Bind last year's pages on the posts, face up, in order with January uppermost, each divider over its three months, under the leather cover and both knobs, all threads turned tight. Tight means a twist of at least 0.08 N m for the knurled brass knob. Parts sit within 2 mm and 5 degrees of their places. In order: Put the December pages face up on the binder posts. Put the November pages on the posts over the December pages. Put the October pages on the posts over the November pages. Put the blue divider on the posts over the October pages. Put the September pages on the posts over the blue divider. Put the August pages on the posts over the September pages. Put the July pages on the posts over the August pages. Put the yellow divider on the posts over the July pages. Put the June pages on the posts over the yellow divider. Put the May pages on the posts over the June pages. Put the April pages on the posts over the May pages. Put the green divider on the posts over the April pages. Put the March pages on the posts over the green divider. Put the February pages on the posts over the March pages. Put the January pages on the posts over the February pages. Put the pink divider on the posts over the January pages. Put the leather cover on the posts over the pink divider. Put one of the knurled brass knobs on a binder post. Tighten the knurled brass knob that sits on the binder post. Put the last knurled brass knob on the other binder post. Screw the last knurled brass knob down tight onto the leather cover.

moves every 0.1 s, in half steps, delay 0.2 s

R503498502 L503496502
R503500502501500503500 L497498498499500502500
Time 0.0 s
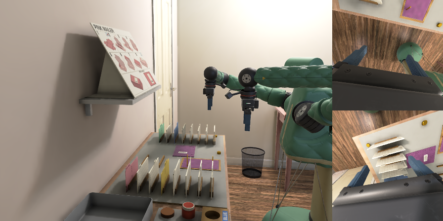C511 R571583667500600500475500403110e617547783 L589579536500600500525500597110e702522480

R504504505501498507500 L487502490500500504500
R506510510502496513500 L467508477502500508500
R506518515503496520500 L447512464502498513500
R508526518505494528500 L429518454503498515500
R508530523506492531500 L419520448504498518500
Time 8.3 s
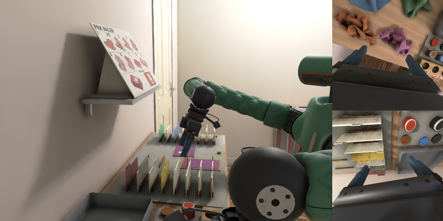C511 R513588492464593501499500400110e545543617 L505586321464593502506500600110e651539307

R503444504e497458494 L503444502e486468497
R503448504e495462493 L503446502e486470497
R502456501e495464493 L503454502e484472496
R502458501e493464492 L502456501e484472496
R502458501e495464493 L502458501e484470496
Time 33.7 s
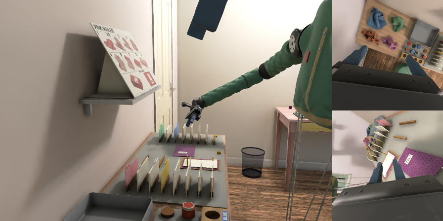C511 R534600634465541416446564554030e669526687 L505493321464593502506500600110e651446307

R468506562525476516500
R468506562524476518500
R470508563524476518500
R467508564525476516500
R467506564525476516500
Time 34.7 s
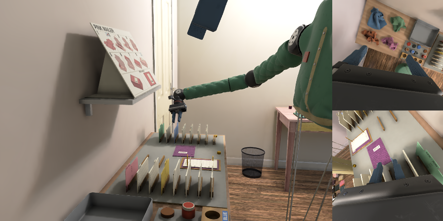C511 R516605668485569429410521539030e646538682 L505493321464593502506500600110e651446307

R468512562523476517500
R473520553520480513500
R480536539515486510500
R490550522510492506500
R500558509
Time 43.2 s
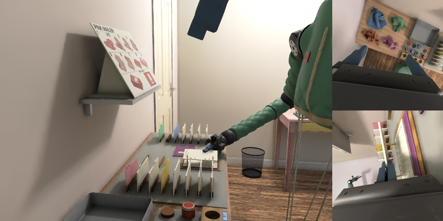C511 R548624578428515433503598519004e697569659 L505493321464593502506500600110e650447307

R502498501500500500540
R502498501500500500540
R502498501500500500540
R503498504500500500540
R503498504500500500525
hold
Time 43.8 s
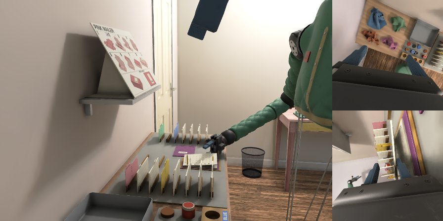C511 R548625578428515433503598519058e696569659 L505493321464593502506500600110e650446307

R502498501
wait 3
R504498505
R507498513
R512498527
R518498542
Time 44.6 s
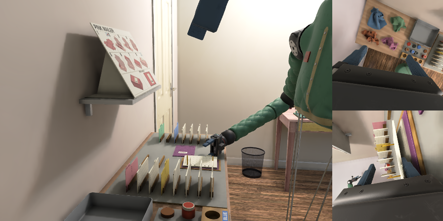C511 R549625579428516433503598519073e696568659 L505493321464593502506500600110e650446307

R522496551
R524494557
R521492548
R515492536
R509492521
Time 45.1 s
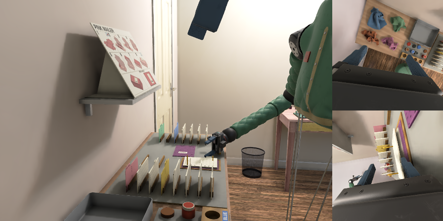C511 R553624589428516433504598519073e702563661 L505493321464593502506500600110e650446307

hold
R503496504
hold
hold
hold
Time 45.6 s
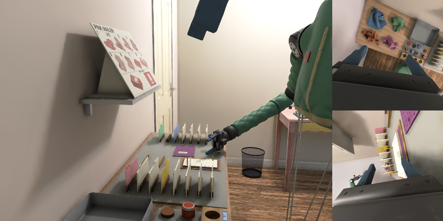C511 R555623594428516433504598519073e704561662 L505493321464593502506500600110e650447307

hold
R503500502
hold
R501500503
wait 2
R498494495501498503460
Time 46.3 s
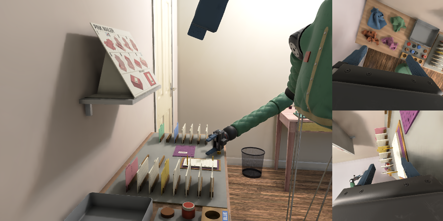C511 R555623594428516433503598519073e704561662 L505493321464593502506500600110e650447307

R491490488506494506460
R478484474513486510460
R468478464518480512466
R461474455522478514500
R459472454524476515500
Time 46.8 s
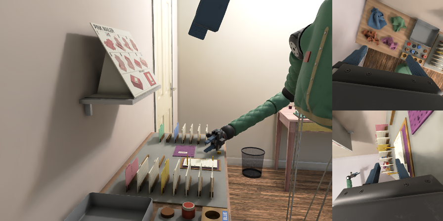C511 R551621590432517429497597525034e700561664 L505493321464593502506500600110e650447307

R457470453525474516500
R459472454525474516500
R460472453524474518500
R460472453524476515500
R459474454524476515500
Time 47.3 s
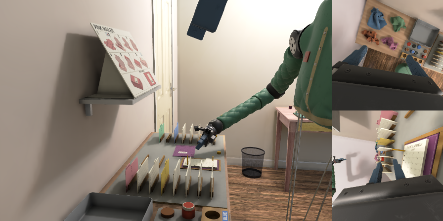C511 R540615578446525420477587543030e678556672 L505493321464593502506500600110e650446307

R457476453525474516500
R459486454524474515500
R457488453525474516500
R458494456524476515500
R458494456523476517500
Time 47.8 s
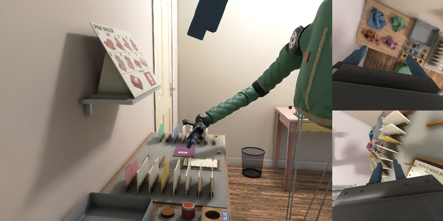C511 R528610565460536416454572552030e655553675 L505493321464593502506500600110e651446307

R459494454524474518500
R459494454525474516500
R456496455525476516500
R458496456525476516500
R457494458524474515500
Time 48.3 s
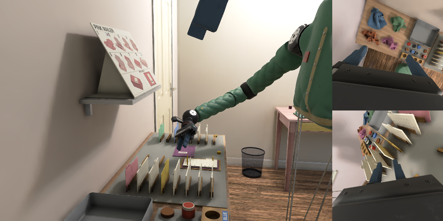C511 R516609553473550418433552553030e634556671 L505493321464593502506500600110e651446307

R457494458524474515500
R458494456525476516500
R455494457524476518500
R455494457524474518500
R457494458525476516500
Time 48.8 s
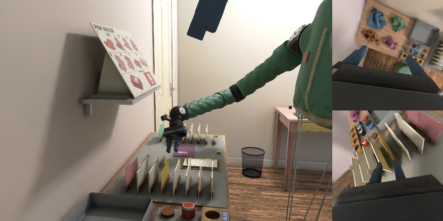C511 R504608541482564425416530545030e614558662 L505493321464593502506500600110e651446307

R454492459525476516500
R454494459524476515500
R458502461524476515500
R464510466520480513500
R477528480513486510500
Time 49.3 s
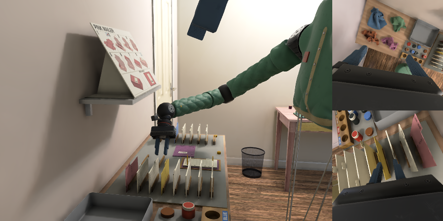C511 R491608530488577438405509529030e594558651 L505493321464593502506500600110e652446307

R485544490508492507500
R497554496
R502550501
R503536502
R502520501
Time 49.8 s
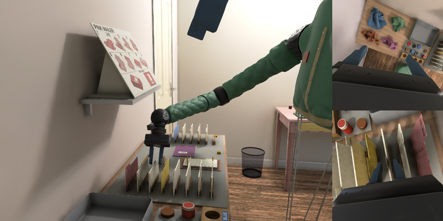C511 R486618526489582444402501520030e585559643 L505493321464593502506500600110e652445308

hold
hold
hold
hold
hold
hold
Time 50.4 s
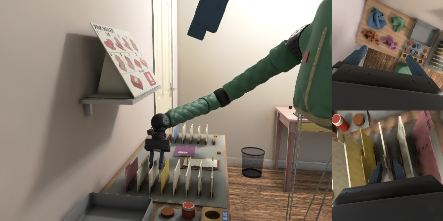C511 R486622526489582444402501521030e586562641 L505493321464593502506500600110e652446307

hold
R502496501
hold
hold
hold
R503496504500500500470
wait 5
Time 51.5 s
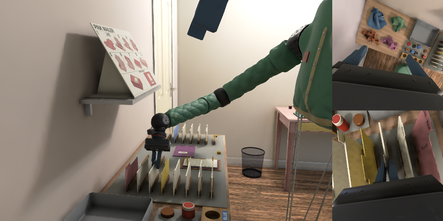C511 R486622526489582444402501521004e586561642 L505493321464593502506500600110e652446307

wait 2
R503488499
R503478499
R502456501
R503438504
R503422506498502499500
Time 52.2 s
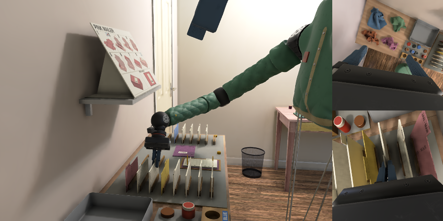C511 R486619525489582444402500521004e586561642 L505493321464593502506500600110e652445307

R506418510495504497500
R509430521488510493500
R514448528482516488500
R516462537478522486500
R517470539475524484500
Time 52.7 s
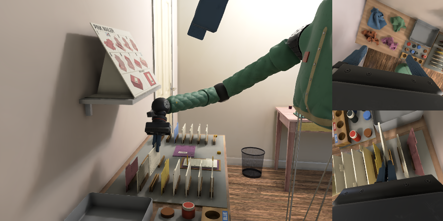C511 R487601528488579440403505526004e586555647 L505493321464593502506500600110e652445307

R517474544475526484500
R518476542475526484500
R517474539475526484500
R516476541473526483500
R522480539475524484500
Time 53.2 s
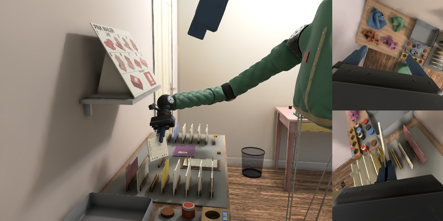C511 R492594538484567427414526543004e599555656 L505493321464593502506500600110e652446307

R528486541475526484500
R539498537475526484500
R549508539473526483500
R556516535475524484500
R559518535475524484500
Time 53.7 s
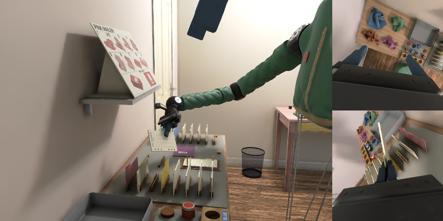C511 R499592548474552418431549553004e615556664 L505493321464593502506500600110e652446307

R560520536475526484500
R560520536474526481500
R560522536474526481500
R559520537475526484500
R558522539475526484500
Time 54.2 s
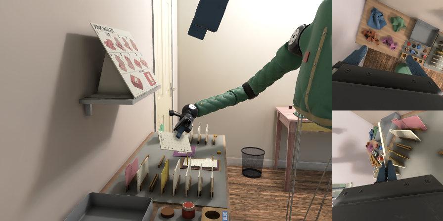C511 R514597557462537415453571553004e637556671 L505493321464593502506500600110e651446307

R560522536475524484500
R558520536475524484500e581506502
R559522537475526484500e579498502
R561522538475526484500e580496501
R559522537475526484500e581502494
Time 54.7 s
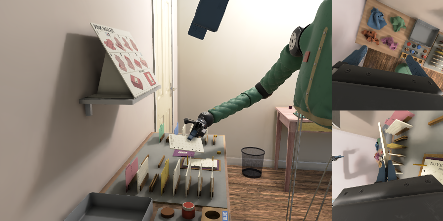C511 R529603566448525419476587543004e659556674 L505493321464593502506500600110e651446307

R558522539475526484500e582506488
R557522538475524484500e585510483
R551526535476522485500e583520475
R544530529481520489500e573528467
R531532519488514493500e550528471
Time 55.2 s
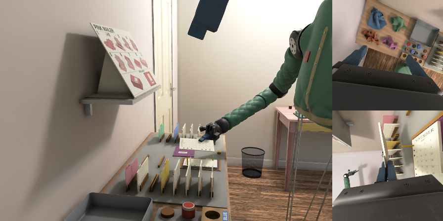C511 R544609575433517428497597525004e682555672 L505493321464593502506500600110e651446307

R517528511493508496500
R504518505
R502508501
hold
hold
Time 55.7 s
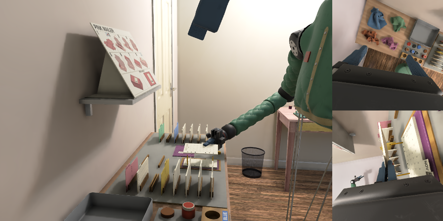C511 R549616579428515433504598517004e694561666 L505493321464593502506500600110e650447307

R503498502
hold
hold
hold
hold
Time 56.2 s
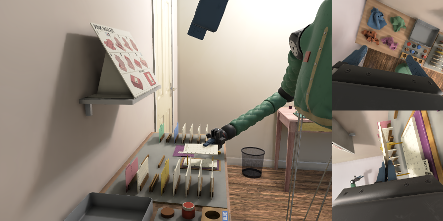C511 R549616579428515433504598517004e694561666 L505493321464593502506500600110e650446307

R501500503
hold
R502498501
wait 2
R502500501
R501504503
R503508504499498502500
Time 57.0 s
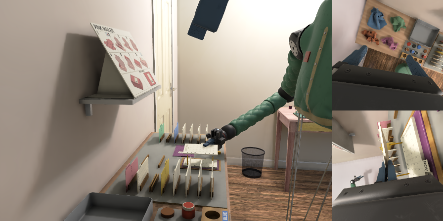C511 R549617579428515433504598517004e694561665 L505493321464593502506500600110e650446307

R503512504
R501516503
R502516501
R502518501
R502518501
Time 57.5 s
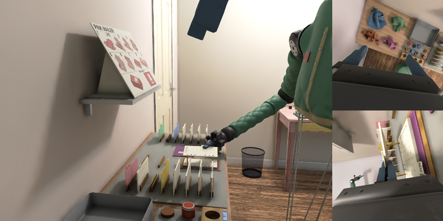C511 R549620579428514432503598517004e694563664 L505493321464593502506500600110e650447307

R503516502
R503510502
R502506501
hold
hold
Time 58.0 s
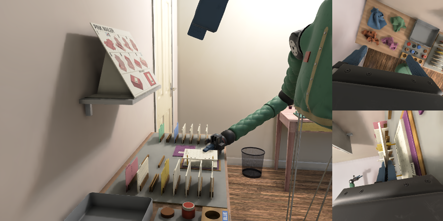C511 R549624579428514432503598517004e694566662 L505493321464593502506500600110e650446307

hold
R503498502500500500540
R503498502500500500540
R502498501500500500540
R501498503500500500540
R501498503500500500524
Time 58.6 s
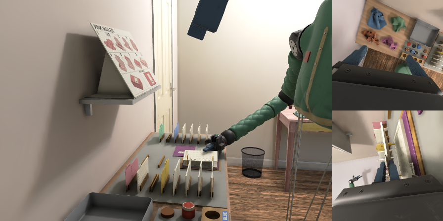C511 R549624579428515432503598517023e694566662 L505493321464593502506500600110e650446307

hold
hold
R503498502
hold
hold
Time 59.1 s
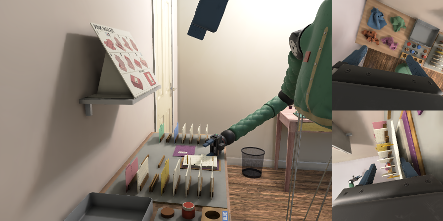C511 R549624579428515432504598518068e694566662 L505493321464593502506500600110e650447307

hold
R503498504
R507498516
R516498534
R521496548
R524494559
R525492555
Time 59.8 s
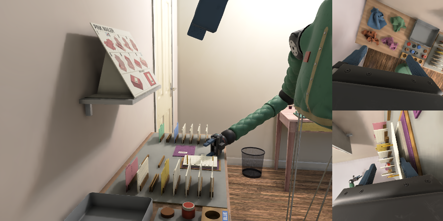C511 R550625582428515432504598517068e696564663 L505493321464593502506500600110e650446307

R518492542
R511492525
hold
R503496504
hold
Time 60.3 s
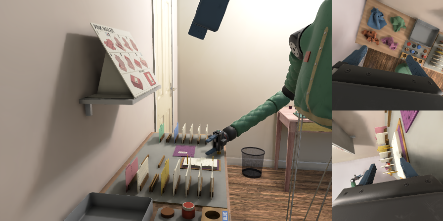C511 R555623593428515432504598518067e701557666 L505493321464593502506500600110e650447307

hold
R503488504503496504500
R501476507506492506463
R495462518511488509500
R489456533518482512500
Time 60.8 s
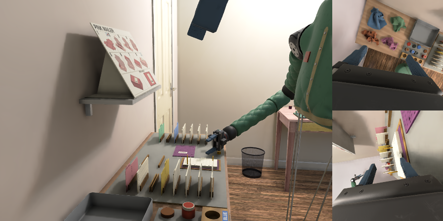C511 R555622594429515431503598518067e701557666 L505493321464593502506500600110e650447307

R483454548524478515500
R479458555524476515500
R477458558523474517500
R479460559523474517500
R478458561524476518500
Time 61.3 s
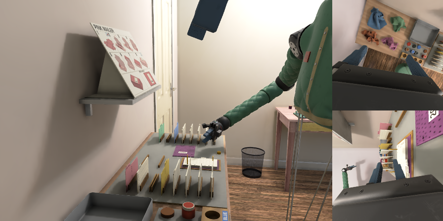C511 R551612603439520424488593534030e692543677 L505493321464593502506500600110e650447307

R477458563524476518500
R478462561525474516500e452450524
R478468561525474516500e453460519
R475478562524476518500e459478512
R477492563524476518500e466500504
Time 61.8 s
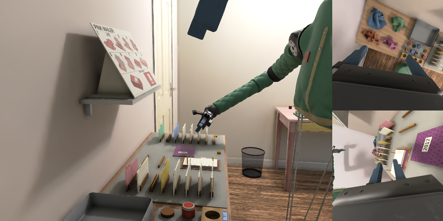C511 R545602618453529416466581547030e681528684 L505493321464593502506500600110e651446307

R478498561525476516500
R478504561524474515500
R477506563524474515500
R478508561525476516500
R477508563525476516500
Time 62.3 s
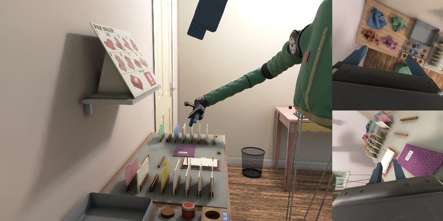C511 R539600634467542415443563553030e672526686 L505493321464593502506500600110e651446307

R477506563524476518500
R477506563524474518500
R476506560525476516500
R475508562525476516500
R475506566525476516500
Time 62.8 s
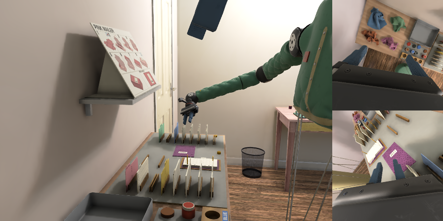C511 R532603651479556420424541550030e664532685 L505493321464593502506500600110e651446307

R476506564525476516500
R474506563525474516500
R474506563525474516500
R475508562524476518500
R477512558523478517500
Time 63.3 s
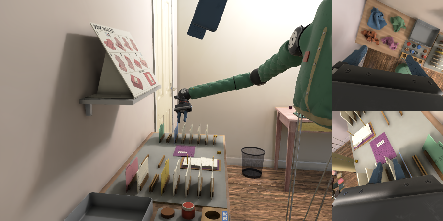C511 R525605667486571431409519538030e654536683 L505493321464593502506500600110e651446307

R481520551520480513500
R486534538516486509500
R493550521510492506500
R498556508
R501550503
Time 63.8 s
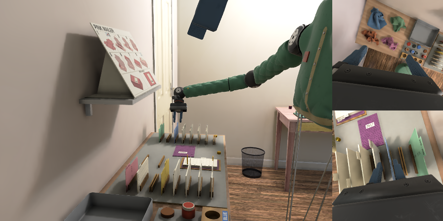C511 R519610682489581442402502521030e645539681 L505493321464593502506500600110e651446307

R503536499
R503518499
R502506501
hold
hold
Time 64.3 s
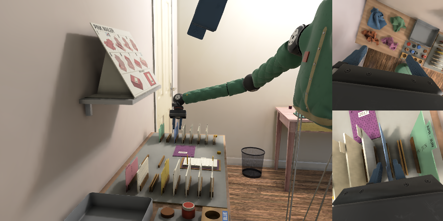C511 R519622683489582444402500520030e643544678 L505493322464593502506500600110e651446307

hold
R503498499
hold
R504496497
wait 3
R502498501500500500469
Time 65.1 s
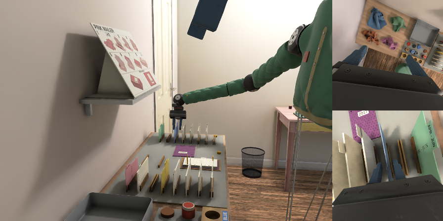C511 R519622682489582444402500520030e643544678 L505493321464593502506500600110e651446307

hold
hold
hold
hold
hold
hold
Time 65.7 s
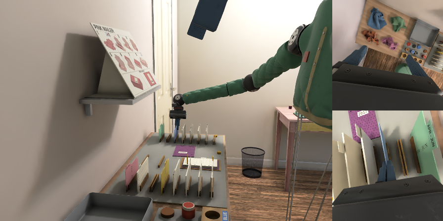C511 R519622683488582444402500520001e643545678 L505493321464593502506500600110e651446307

hold
R504488500
R504478500
R504456500
R504436497
R504418493497502498500
R502416485495504497500
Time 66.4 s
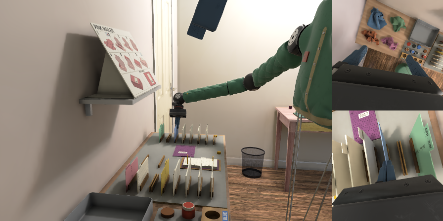C511 R519618683488582444402500521001e644542679 L505493322464593502506500600110e651446307

R500424470488510493500
R498438453483516489500
R497450439478522486500
R497456435476524485500
R498460430475526484500
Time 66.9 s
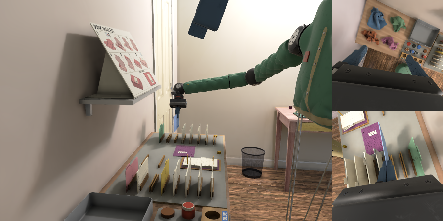C511 R519600676488579439404506527001e647535683 L505493321464593502506500600110e651446307

R498458430473526483500
R497458432473526483500
R498460433475526484500
R501468432475526484500
R507476430475524484500
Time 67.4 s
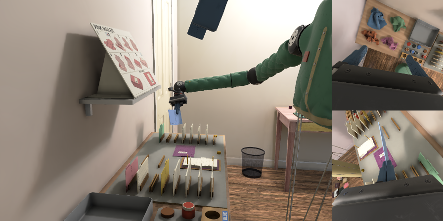C511 R517589659483566426415528544001e650534684 L505493321464593502506500600110e651446307

R517494427475524484500
R529510427475526484500
R537522425475526484500
R539526426474526485500
R541528427474526485500
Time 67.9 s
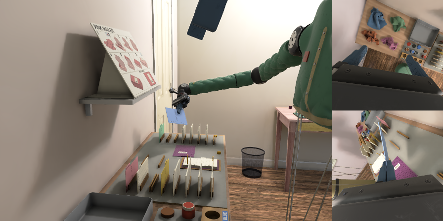C511 R519586640474552418432551554001e658533684 L505493321464593502506500600110e651446307

R540528428475526484500
R538528427475526484500
R539530426475526484500
R540528428475526484500
R539528430475524484500
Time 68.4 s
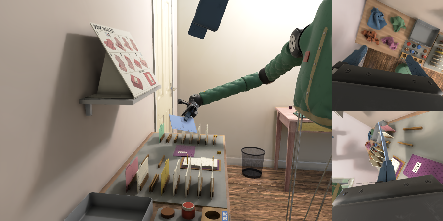C511 R528594621460537416454571553001e669534684 L505493321464593502506500600110e651446307

R540530428475524484500
R540528428475526484500
R540530428475526484500
R540530428475526484500
R539530430475526484500
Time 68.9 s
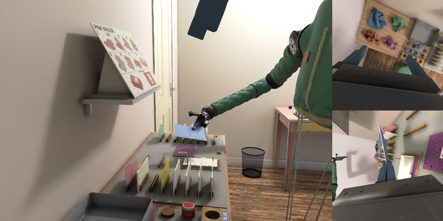C511 R538601601446525420477587543001e680542679 L505493321464593502506500600110e651446307

R538530432475526484500
R533534441478522486500
R529538448482518488500
R520534468488512493500
R510528485493506496500
